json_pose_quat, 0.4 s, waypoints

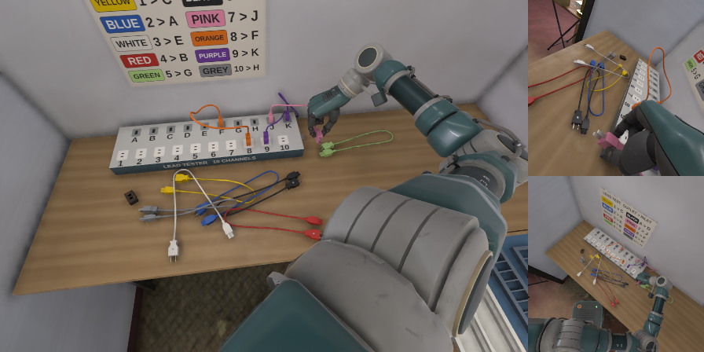R 336 -513 156, -7 5 -100, 62 79 0, 2, tips 15 35 124, 16 59 125, 7 45 63, -10 43 56, -22 42 51. Base. Head -45 57. Camera 100 -56 692, 38 -38 -84, -71 -71 0
{"arm": {"position": [0.336, -0.513, 0.156], "rotation": [0.039, -0.325, -0.945, -0.013], "gripper": 0.002, "thumb": [0.015, 0.035, 0.124], "index": [0.016, 0.059, 0.125], "middle": [0.007, 0.045, 0.063], "ring": [-0.010, 0.043, 0.056], "little": [-0.022, 0.042, 0.051]}, "base": [0.000, 0.000, 0.000], "head": [-0.783, 1.001]}

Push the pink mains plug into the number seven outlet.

{"arm": {"gripper": 0.000, "thumb": [0.018, 0.060, 0.113], "index": [0.021, 0.034, 0.113], "ring": [-0.011, 0.042, 0.057], "little": [-0.021, 0.042, 0.051]}}
